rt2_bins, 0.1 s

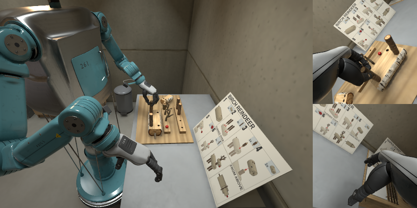R 451 -356 1057, 0 0 -100, 100 0 0, 96, tips 15 -12 123, 24 105 124, 6 106 125. L 362 128 937, 7 -3 -100, -99 8 -7, 8, tips 16 -36 123, 25 -58 125, 4 -61 125. Base. Camera 550 -574 1460, -17 79 -59, 97 22 1

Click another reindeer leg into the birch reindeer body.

0 128 128 128 128 128 128 0 128 128 128 128 128 128 128 128 128 128 127 128 128 128 128 255 130 128 127 128 126 129 128 128 128 128 128 128
